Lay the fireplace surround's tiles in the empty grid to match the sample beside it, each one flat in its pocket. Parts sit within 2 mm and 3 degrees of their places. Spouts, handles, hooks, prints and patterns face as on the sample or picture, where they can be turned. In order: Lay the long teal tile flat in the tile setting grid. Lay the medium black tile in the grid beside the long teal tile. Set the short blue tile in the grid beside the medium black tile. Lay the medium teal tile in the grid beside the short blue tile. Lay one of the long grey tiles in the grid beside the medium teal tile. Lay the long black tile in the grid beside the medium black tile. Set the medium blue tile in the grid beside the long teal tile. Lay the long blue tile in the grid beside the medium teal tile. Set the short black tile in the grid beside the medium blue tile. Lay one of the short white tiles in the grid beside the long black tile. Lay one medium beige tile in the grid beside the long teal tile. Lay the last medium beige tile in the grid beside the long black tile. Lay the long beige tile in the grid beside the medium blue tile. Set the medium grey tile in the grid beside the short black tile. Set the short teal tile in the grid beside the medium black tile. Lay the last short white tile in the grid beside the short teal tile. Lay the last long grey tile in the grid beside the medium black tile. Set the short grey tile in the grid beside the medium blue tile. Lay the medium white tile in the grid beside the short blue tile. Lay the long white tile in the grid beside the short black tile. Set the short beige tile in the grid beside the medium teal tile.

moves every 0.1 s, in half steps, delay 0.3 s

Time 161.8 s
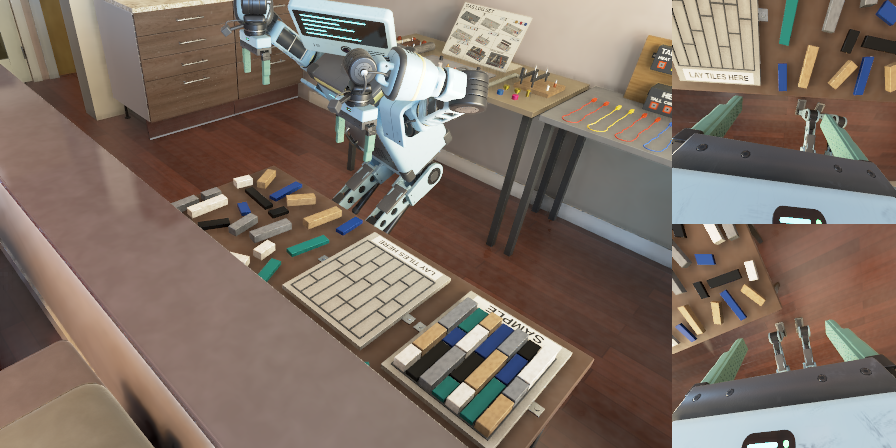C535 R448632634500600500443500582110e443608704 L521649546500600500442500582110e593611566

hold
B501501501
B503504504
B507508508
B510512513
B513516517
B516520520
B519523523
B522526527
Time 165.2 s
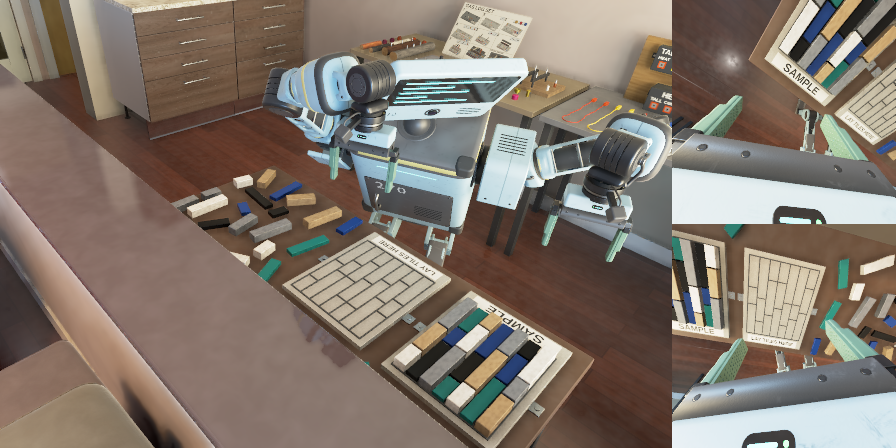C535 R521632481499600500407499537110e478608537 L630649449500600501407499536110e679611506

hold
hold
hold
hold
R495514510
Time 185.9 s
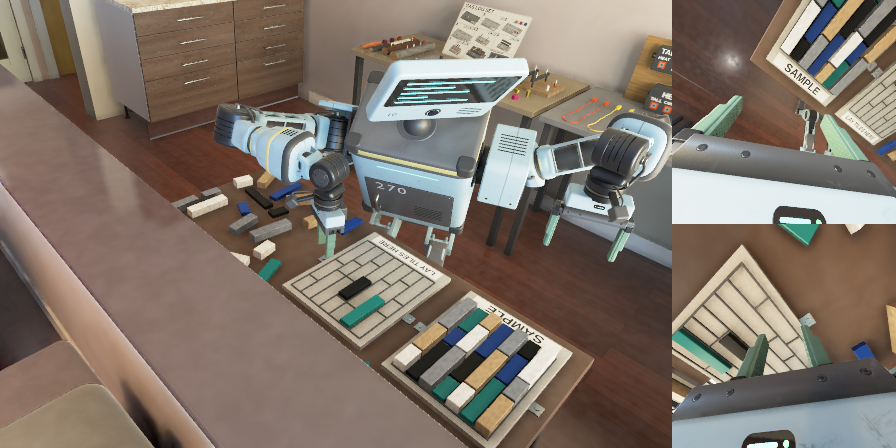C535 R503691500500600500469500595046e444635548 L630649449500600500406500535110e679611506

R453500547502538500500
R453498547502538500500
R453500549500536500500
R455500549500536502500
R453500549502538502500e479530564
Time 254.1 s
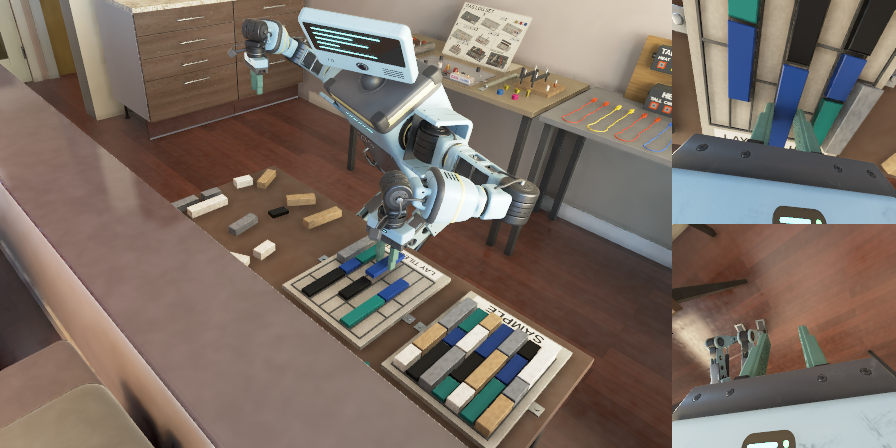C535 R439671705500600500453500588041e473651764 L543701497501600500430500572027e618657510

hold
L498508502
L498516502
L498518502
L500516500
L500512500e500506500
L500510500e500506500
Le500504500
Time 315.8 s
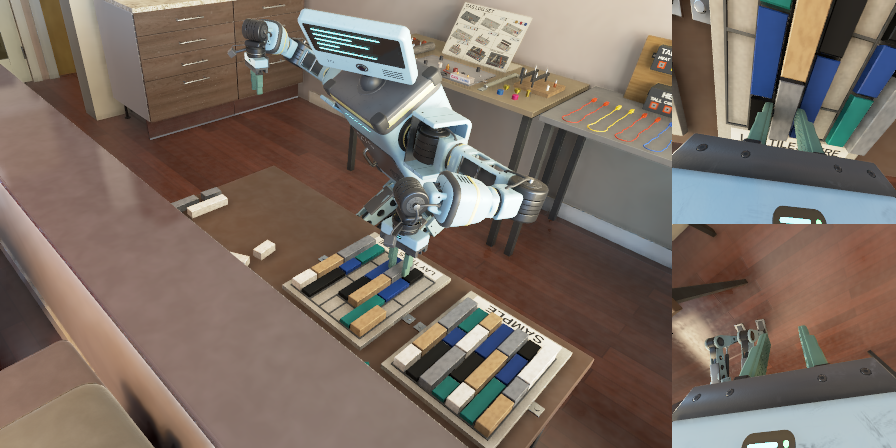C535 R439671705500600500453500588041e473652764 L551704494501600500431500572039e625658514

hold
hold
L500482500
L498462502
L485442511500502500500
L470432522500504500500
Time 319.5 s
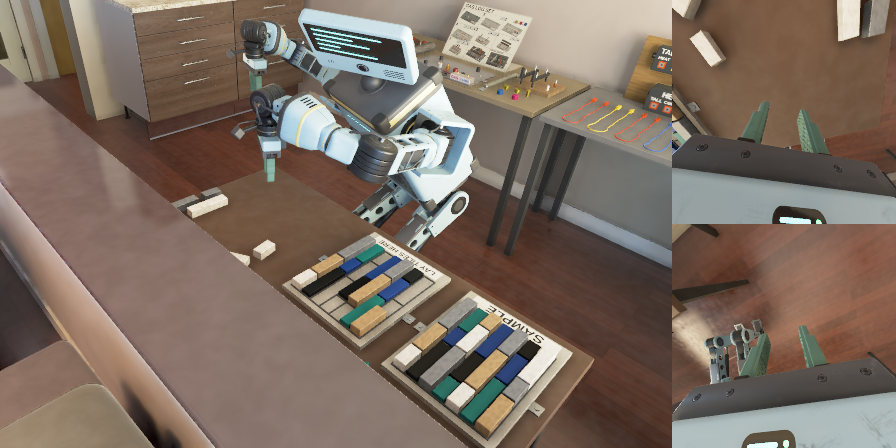C535 R437671700500600499451501587041e471652761 L465676555499600500475500597040e531639519

B522530542
B524533546
B526536549
B526537551
B526537552
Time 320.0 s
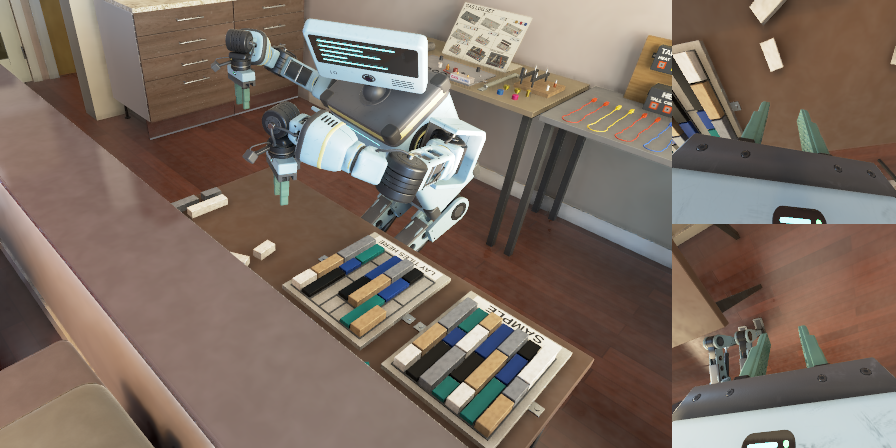C535 R430671664500600500440500580041e456652732 L477676524499600500462500593040e546639500

B527538552
B527537550
B525536549
B524534547
B522530542
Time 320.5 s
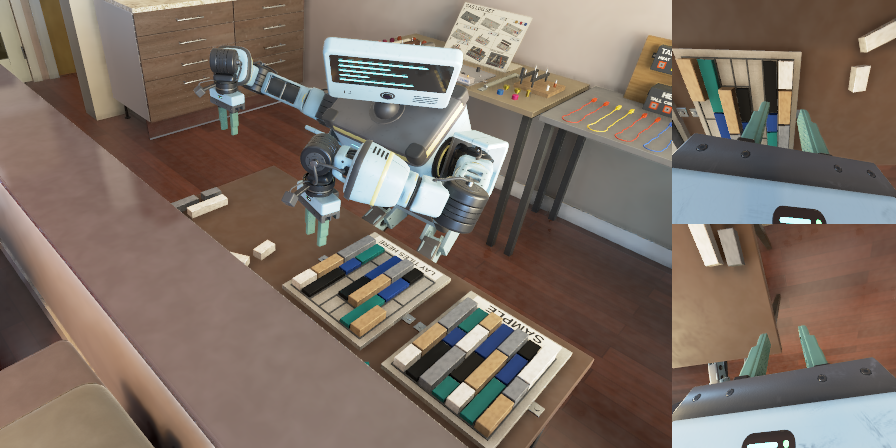C535 R428671612500600500426500567041e441652684 L501676483499600500445500584040e573639473

B520527538
B516523532
B513518526
B510513519
B507508512
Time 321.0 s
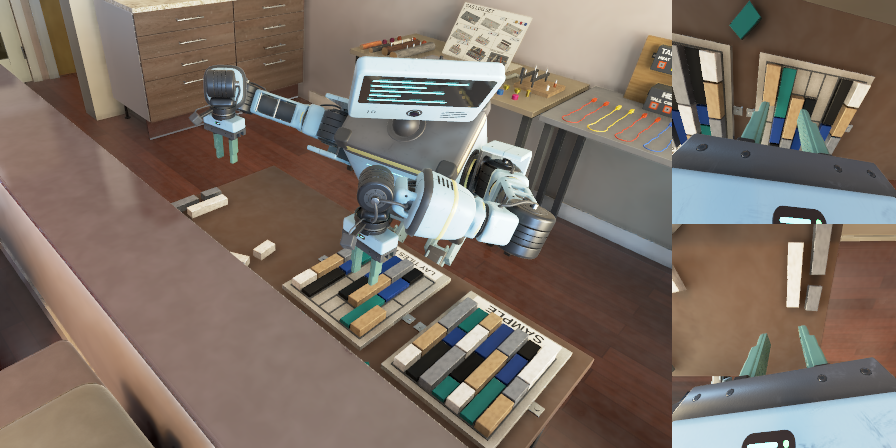C535 R434671568500600500416500554041e435652640 L527676454499600500432500574040e601639455

hold
hold
hold
hold
hold
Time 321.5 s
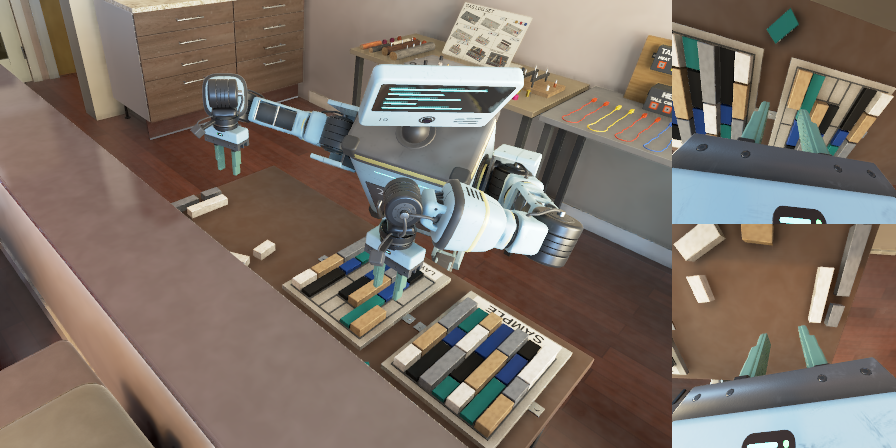C535 R438671555500600500413500549041e435652623 L536676445499600500429500570040e612639449

L495508488500504500500
L488514477500510500506
L486520469500518500500
L486522467500526500500
L483524465500532500500
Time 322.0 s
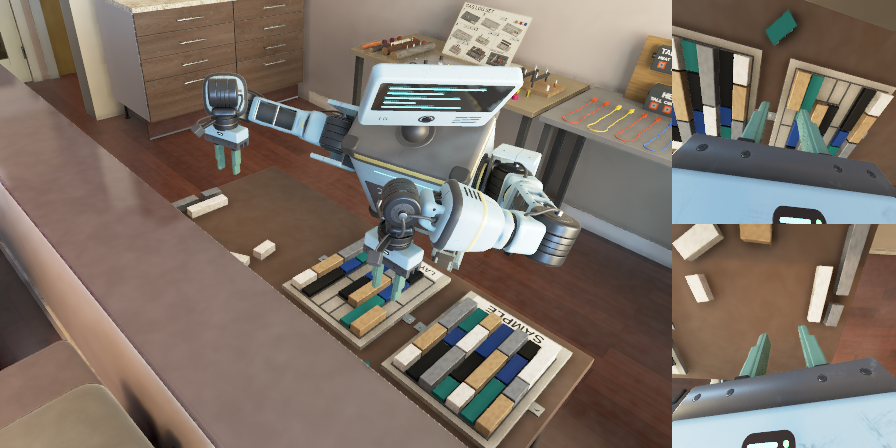C535 R438671556500600500413500550041e435652624 L535677443499600500431500573046e611640449

L481524463500534500500
L481526463500536498500
L483526463498536500500
L483528465498536500500
L485526465498534500500
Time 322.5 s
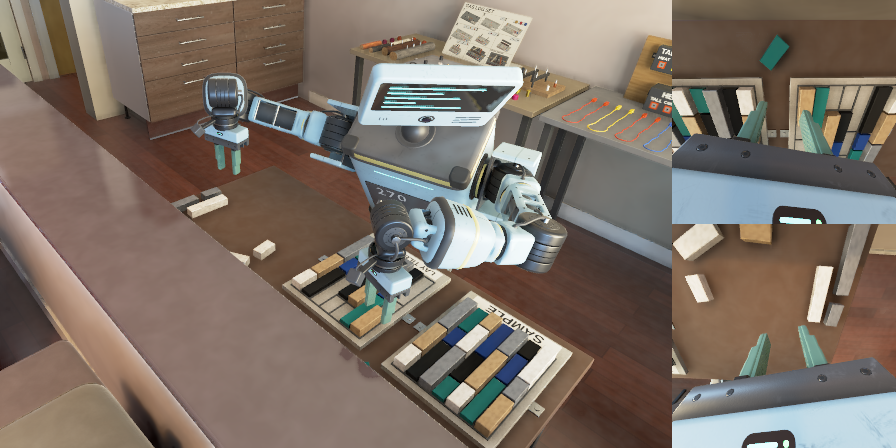C535 R438671556500600500413500550041e435652624 L531683435500600501452499588046e606643449

L486528467498534500500
L486530469500532500500e478506506
L486528475500524500500e478506506
L488524479498518500500
L493524486
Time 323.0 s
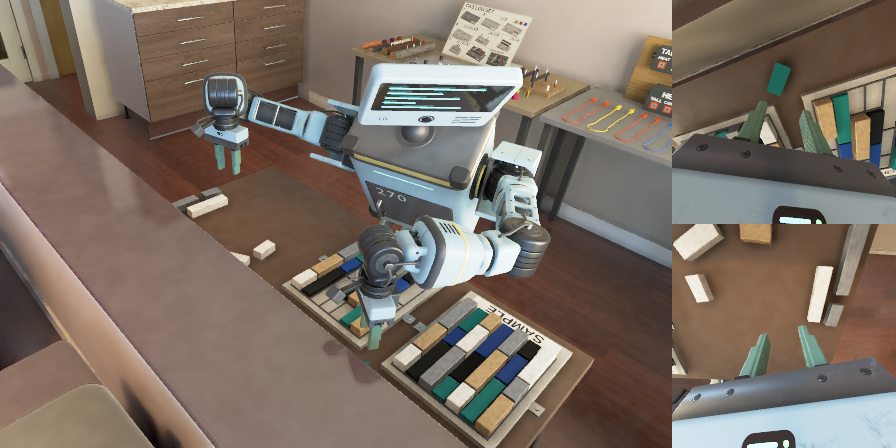C535 R438671556500600500413500550041e435652624 L527691425501600500483500599046e600647450

L497520492
L500514496500500500500
L500510498
hold
hold
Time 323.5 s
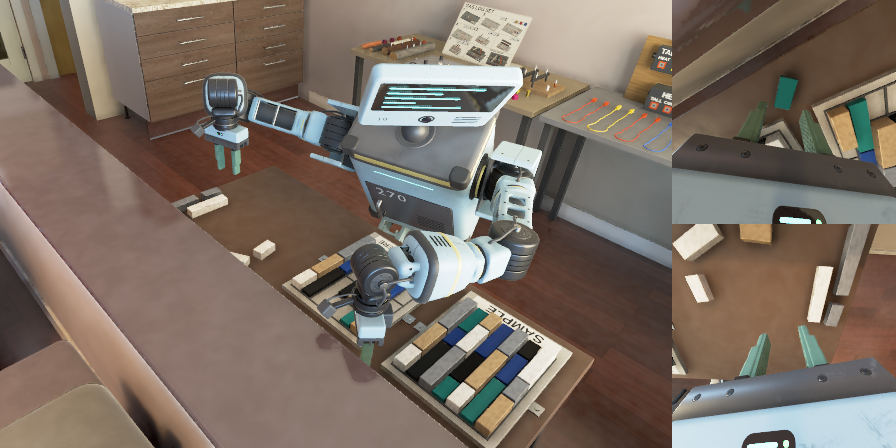C535 R438671556500600500413500550041e435652624 L525697421501600500494500600046e596650451

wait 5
L498500502
hold
hold
hold
L494516500
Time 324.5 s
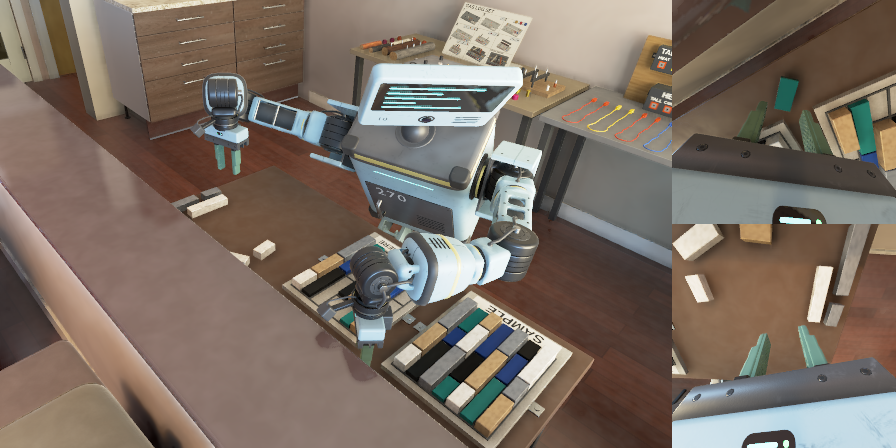C535 R438671556500600500413500550041e435652624 L524698421501600500494500600046e595651451

L486532501
L486544501
L492544499
L498534498
L498522500
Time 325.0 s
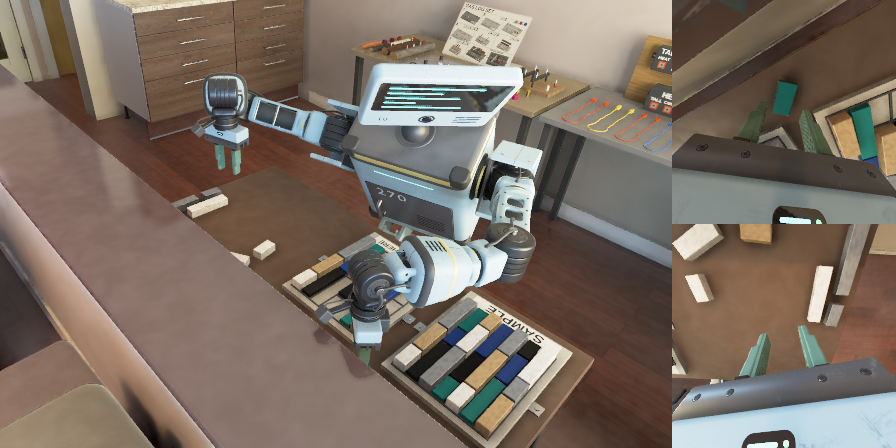C535 R438671556500600500413500550041e435652624 L523701422501600500494500600046e594652451

L500510500
L500504500
hold
L500500500500500500475
hold
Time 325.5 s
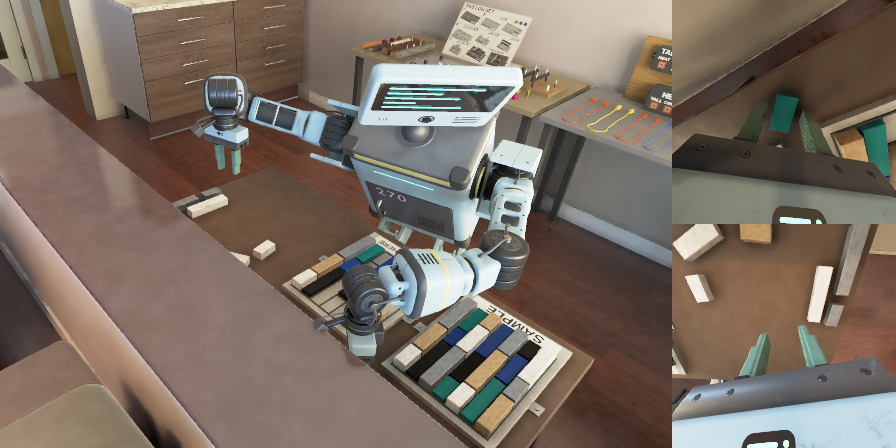C535 R438671556500600500413500550041e435652624 L522709421501600500494500600046e593657451

hold
hold
hold
L500500500500500500493
L500500500500500500504
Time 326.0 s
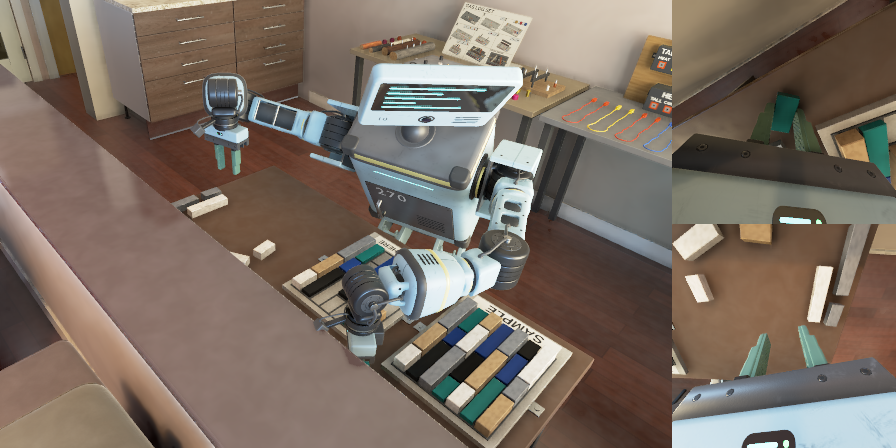C535 R438671556500600500413500550041e435652624 L522709421501600500494500600027e593657451

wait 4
L500482500
L500460504500498500500
L495436516500490500500e496464502
L490428533500482500500e498456504
L486442553500472500500
L481464568500464500500
L477484576500462500500
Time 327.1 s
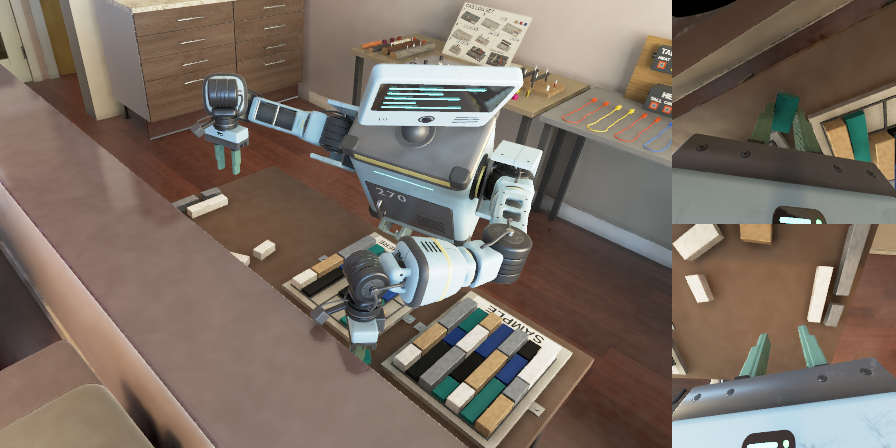C535 R438671556500600500413500550041e435652624 L521699424501600499489501599027e593653452

L478494580500464500500
L478498580502462500500
L478500580502462500500
L478502578500462500500e479490510
L477506576500464500500
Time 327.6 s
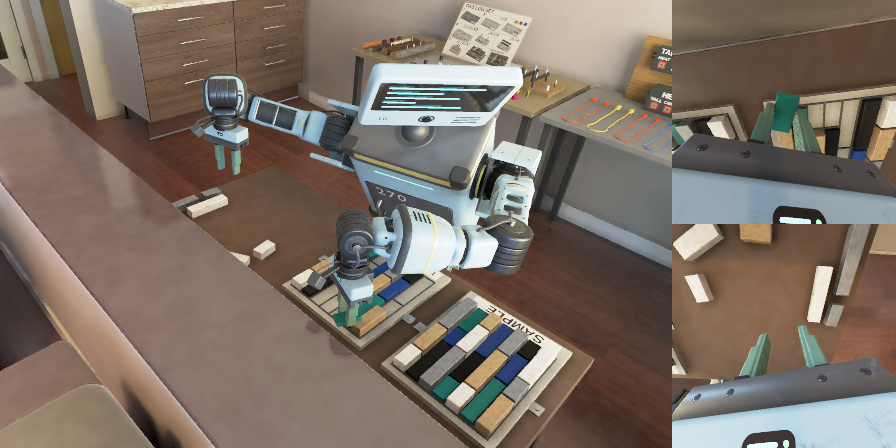C535 R438671556500600500413500550041e435652624 L516692443501600499458501591027e592648452

L481512570500472500500
L486520557502484500500
L490520533502492500500
L497522510
L500518502
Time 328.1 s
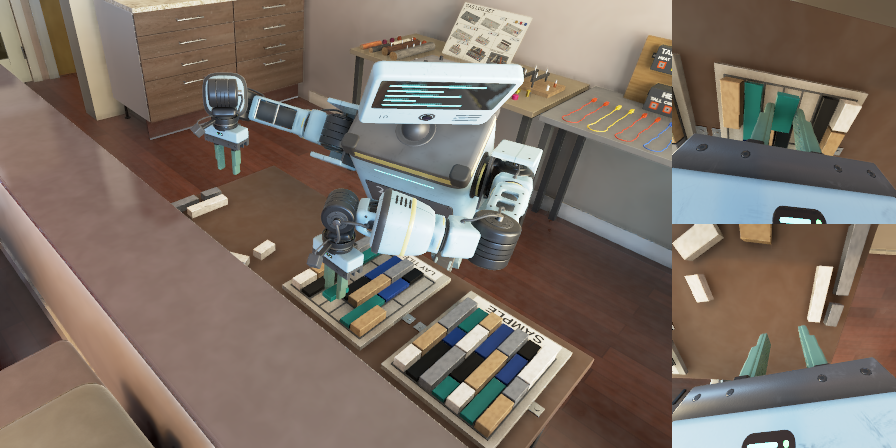C535 R438671556500600500413500550041e435651624 L510694463501600499432501574027e587647455

L500510500
L500504498
hold
L500500500
hold
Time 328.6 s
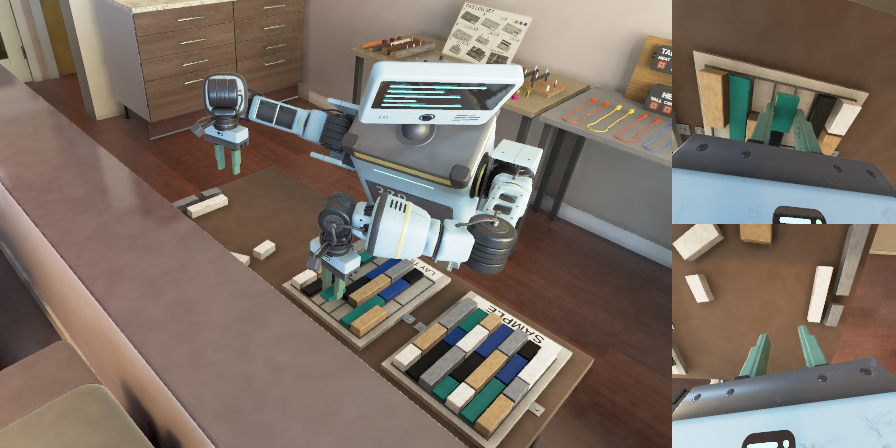C535 R438671556500600500413500550041e435651624 L509699466501600500431501572027e586650455

hold
L500510498
L502520496
L502526496
L502524498
L500518500
L500514500
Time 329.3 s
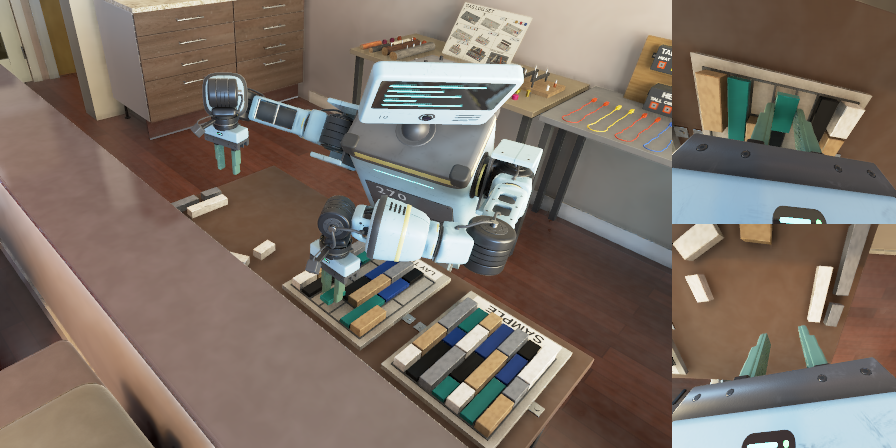C535 R438671556500600500413500550041e435651624 L509701466501600500431501572027e586651455

L500512500
L500512500
hold
hold
L500508500500500500500
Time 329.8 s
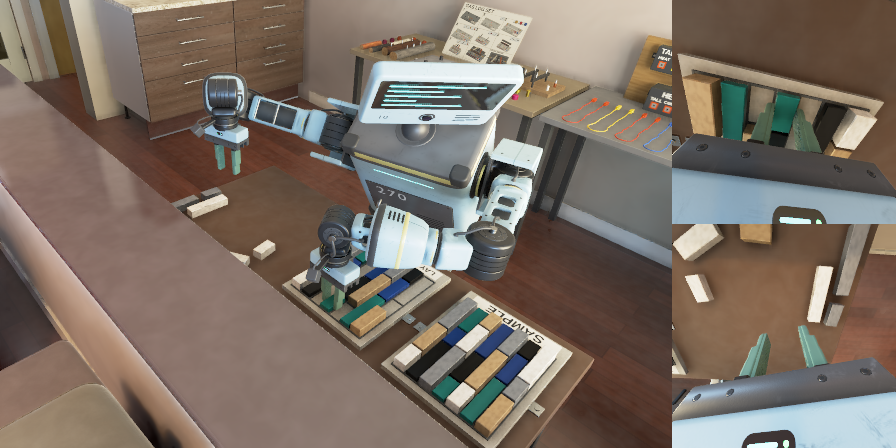C535 R438671556500600500413500550041e435651624 L510706465501600500431501572027e586654454

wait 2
L500506498
L500504498
L498504498e498492500
L498506496e496494500
hold
L500508498
hold
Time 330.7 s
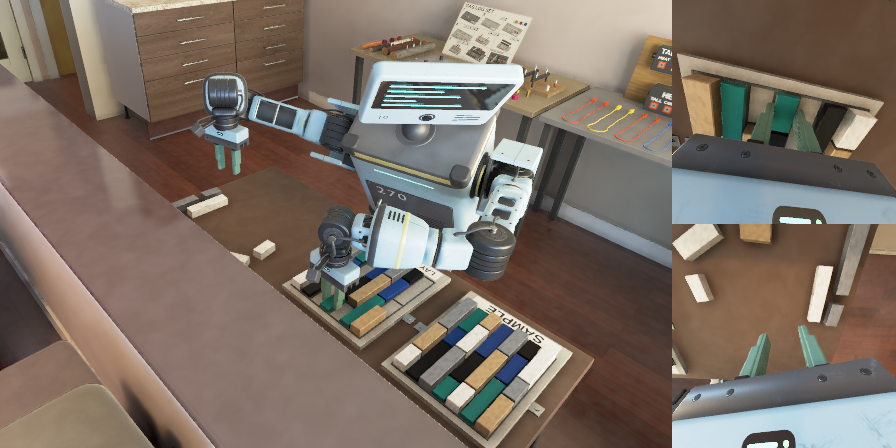C535 R438671556500600500413500550041e435651624 L510706465501600500431501572027e586653455

hold
hold
L498506498500500500513
L498504498
L500500500
L500496500
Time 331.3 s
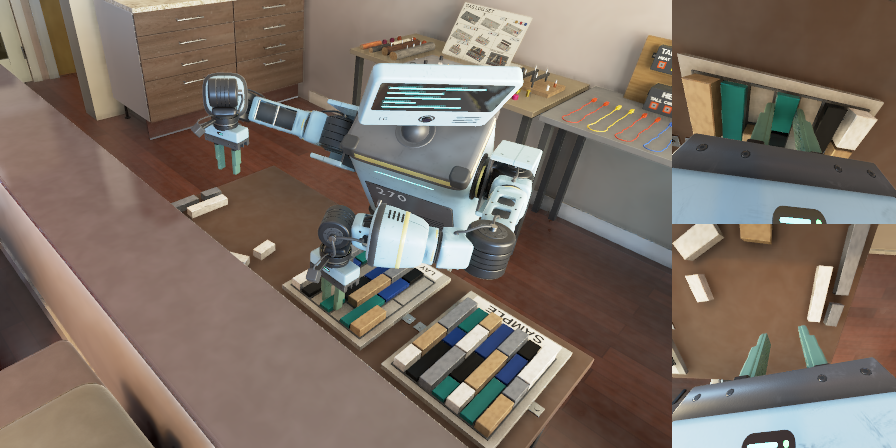C535 R438671556500600500413500550041e435652624 L510706465501600499431501572028e586653454

L500496500
hold
hold
hold
L500482500
L502460500
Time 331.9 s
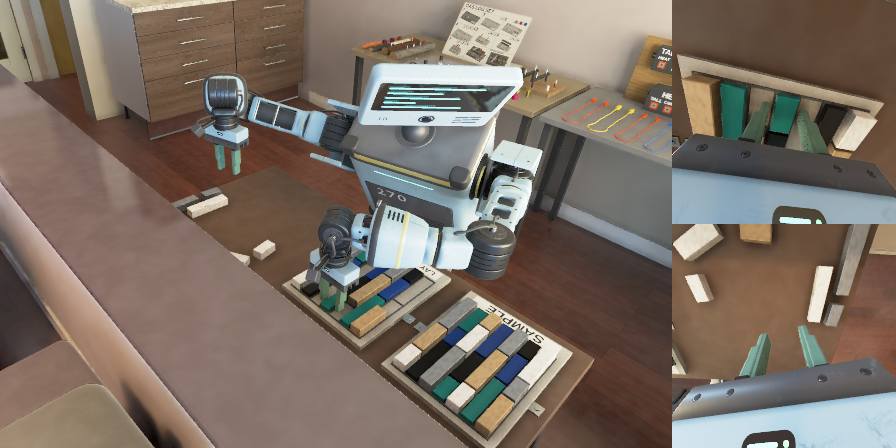C535 R438671556500600500413500550041e435652624 L509706465501600499431501572040e586653454

L514436495500498500500
L531424488
L556430476500496500500
L580450466500494500500e577474476
L595470461500492500500e594482475
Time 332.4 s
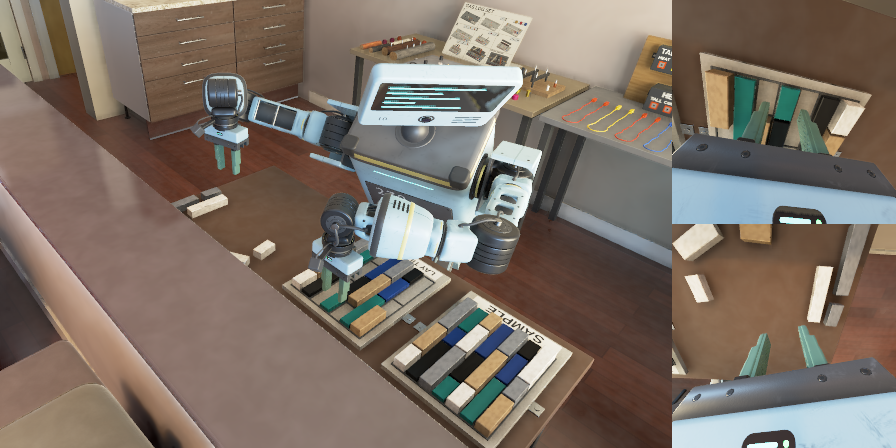C535 R438671556500600500413500550041e435652624 L511696464500600499430501572040e587649454

R502500498 L601484461500490500500e601494477
R509508487 L599492461502490500500e595502483
R520514472500502500506 L599492459502490498500e598502491
R533524454 L599490459500490498500
R544532439500504500500 L601492459500492500500
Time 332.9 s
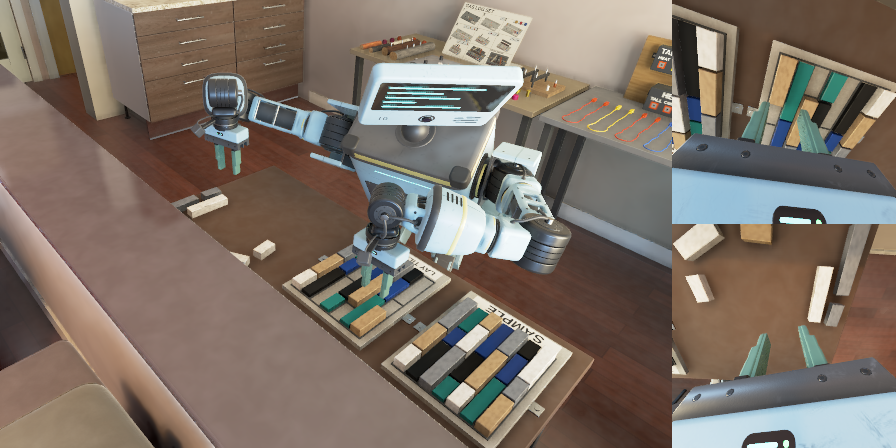C535 R438671555500600500413500550041e435652624 L535686455500600499425500567040e608644449

R553538428500508500500 L601490459500492500500
R557538426500508500500 L599490459500490500500
R557540424500508500500 L599490459500490498500
R555542424500508500500 L599492459502492498500e584506524
R553544426500508500500 L599492461502492500500e582500530
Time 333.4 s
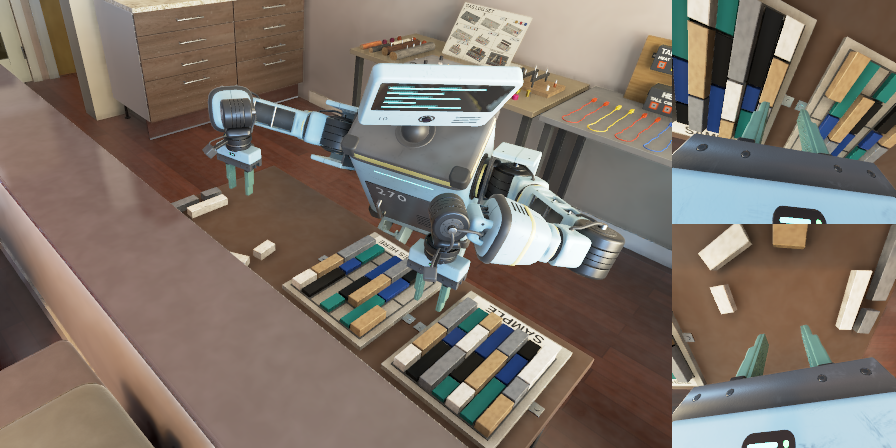C535 R449679540500600500416500553047e432648613 L562683444500600500420500560040e635645448

R549544432500506498500 L599490461500490500500
R538540447500504498500 L601490459500490500500
R527534464498502500500 L599490459500492500500
R517526479 L593490461500494500500
R507522489 L584492466
